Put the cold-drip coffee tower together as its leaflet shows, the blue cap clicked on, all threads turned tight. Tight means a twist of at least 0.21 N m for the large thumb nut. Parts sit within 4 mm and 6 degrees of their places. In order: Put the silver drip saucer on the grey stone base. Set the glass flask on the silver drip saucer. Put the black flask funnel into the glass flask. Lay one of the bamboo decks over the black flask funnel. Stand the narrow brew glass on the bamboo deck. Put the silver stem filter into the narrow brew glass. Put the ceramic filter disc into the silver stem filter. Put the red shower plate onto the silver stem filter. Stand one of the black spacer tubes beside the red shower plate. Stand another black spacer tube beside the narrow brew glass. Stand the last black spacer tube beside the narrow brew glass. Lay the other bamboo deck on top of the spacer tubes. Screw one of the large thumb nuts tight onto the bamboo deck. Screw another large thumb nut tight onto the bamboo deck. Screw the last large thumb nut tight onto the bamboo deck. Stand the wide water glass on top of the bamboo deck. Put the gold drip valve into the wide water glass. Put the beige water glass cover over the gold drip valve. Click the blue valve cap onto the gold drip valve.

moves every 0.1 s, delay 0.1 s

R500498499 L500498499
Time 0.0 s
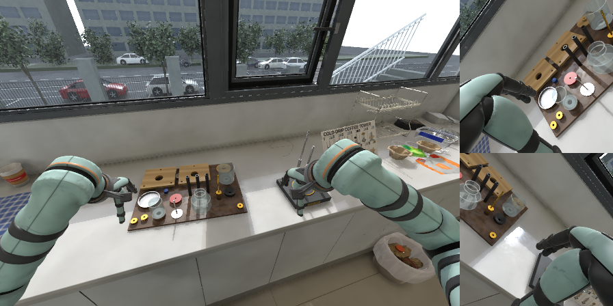C535 R545592329500600500486500599081t513490603i518589604m503590605e611586290 L434602332500600500514500401081t513510603i518411604m503410605e398603266 E491531

B502498498
B508493493
R501500500 L501499500 B516485486
B523478479
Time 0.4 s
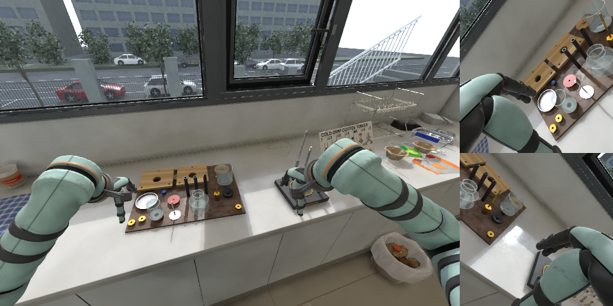C534 R546592330500600500486500599081t513490603i518589604m503590605e611586292 L435601333500600500514500401081t513510603i518411604m503410605e398603267 E491531

B530471473
B536465467
B540460463
B543457460
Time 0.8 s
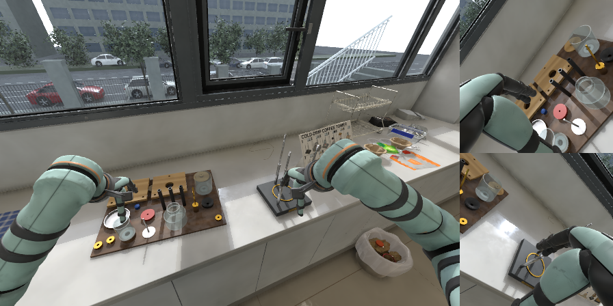C534 R546592329500600500486500599081t513490603i518589604m503590605e609586289 L435602332500600500514500401081t513510603i518411604m503410605e396603263 E491531

B545455458
B546454457
B546454457
B544455459
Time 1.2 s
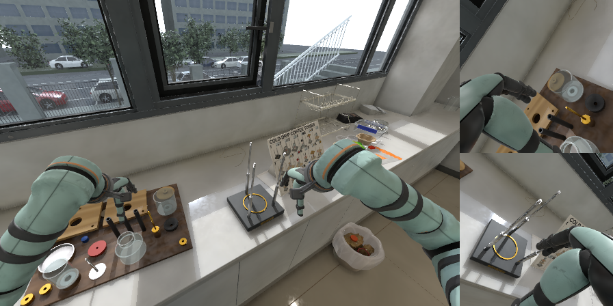C535 R545592329500600500486500599081t513490603i518589604m503590605e612586290 L434602332500600500514500401081t513510603i518411604m503410605e398603266 E491531

B541459462
B538463465
B532469470
B526475476
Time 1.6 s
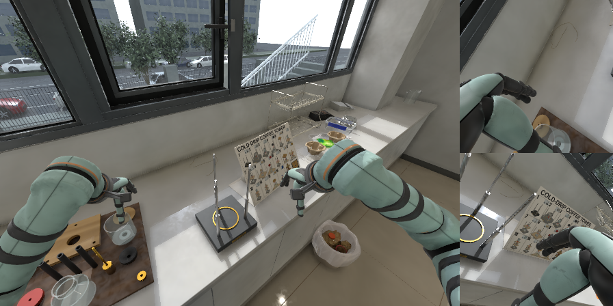C535 R545593328500600500486500599081t513490603i518589604m503590605e608585288 L434602331500600499514500401081t513510603i518411604m503410605e395603261 E491531

B519482483
B511489490
hold
hold
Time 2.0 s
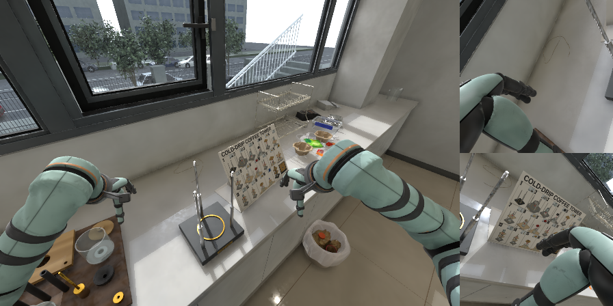C535 R545593328500600500486500599081t513490603i518589604m503590605e610585289 L434602331500600499514499401081t513510603i518411604m503410605e396603264 E491531

hold
hold
hold
hold
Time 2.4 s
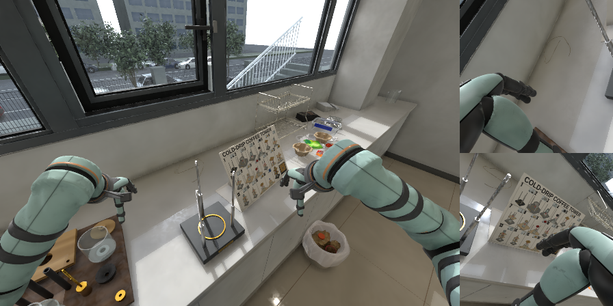C534 R545592329500600500486500599081t513490603i518589604m503590605e612586291 L435601332500600500514500401081t513510603i518411604m503410605e398603267 E491531

hold
hold
hold
hold
